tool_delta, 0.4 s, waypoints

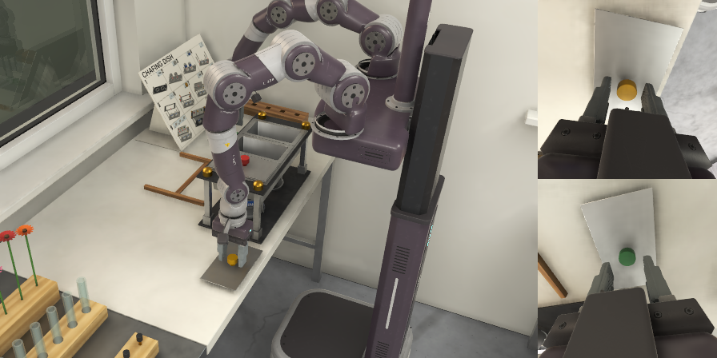R -78 1014 1859, 1 100 0, 40 0 92, 46. L -54 1048 1197, 0 100 0, 92 0 -40, 47. Base. Camera 1861, 2 55 83, 100 -4 0

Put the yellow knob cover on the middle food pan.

R500500500500500500500 L500499504500500500500 B500500500
